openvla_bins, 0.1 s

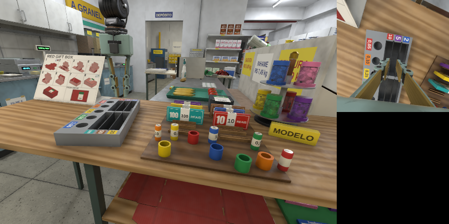R -222 -95 709, -3 93 36, 100 1 5, 26. Camera 275, 4 -94 -34

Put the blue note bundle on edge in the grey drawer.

144 125 124 128 118 124 38
